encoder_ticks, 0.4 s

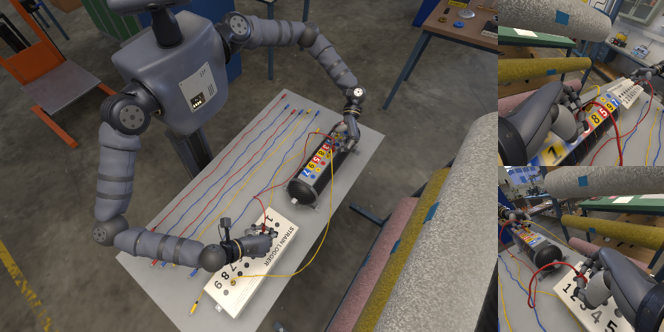R joints 23 51 -37 96 102 -48 -1, 489 -162 157, -29 68 -68, 91 41 2, 1, tips 17 35 106, 18 57 108, 7 45 63, -10 43 56, -22 42 50. L joints 48 62 -70 82 145 -47 -26, 515 235 181, -31 -76 -57, -93 38 0, 1, tips 18 -35 107, 19 -57 108, 7 -45 62, -11 -43 56, -22 -42 51. Torso joints 817. Base. Camera 661 -359 978, -38 37 -85, 78 63 -8
2315,2623,1627,3138,3203,1503,2039,1,17,35,106,18,57,108,7,45,63,-10,43,56,-22,42,50,2598,2756,1250,2978,3703,1516,1757,1,18,-35,107,19,-57,108,7,-45,62,-11,-43,56,-22,-42,51,817,0,0,2048

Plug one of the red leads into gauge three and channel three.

2289,2556,1632,3028,3237,1504,1957,0,18,42,103,21,48,103,7,45,63,-10,43,56,-22,42,51,2597,2756,1249,2976,3702,1515,1756,0,20,-57,92,23,-37,93,7,-45,62,-11,-44,55,-22,-42,51,817,0,0,2048
